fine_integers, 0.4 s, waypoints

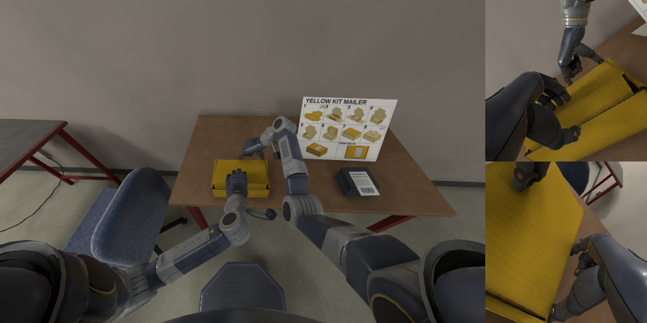R 594 -41 66, 14 0 -99, 1 100 0, 65, tips 15 -8 124, 15 99 125, 6 43 74, -10 40 66, -21 39 60. L 435 2 101, 49 0 -87, -87 0 -49, 43, tips 15 -22 124, 22 -79 125, 4 -80 125, -12 -77 122, -28 -76 109. Base. Head 0 52. Camera 109 -1 664, 62 0 -78, 0 -100 0
59439,-4097,6616,192,30036,27,6457,1460,-811,12365,1529,9950,12499,621,4342,7429,-988,3987,6604,-2094,3916,5983,43465,214,10105,-19327,19443,-5051,4309,1537,-2151,12423,2154,-7902,12512,425,-8017,12518,-1231,-7677,12159,-2808,-7598,10935,0,0,0,-11,8994

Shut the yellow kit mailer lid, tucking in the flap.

59309,-3987,6538,174,30036,25,6241,1465,-823,12362,1567,9528,12635,619,4335,7429,-996,3996,6622,-2063,3920,5999,43612,314,7757,-18674,18833,-5904,3057,1532,-3018,12323,2073,-7404,12514,426,-7714,12519,-1231,-7323,12159,-2707,-7539,10934,-4,-3,-2,-8,8994
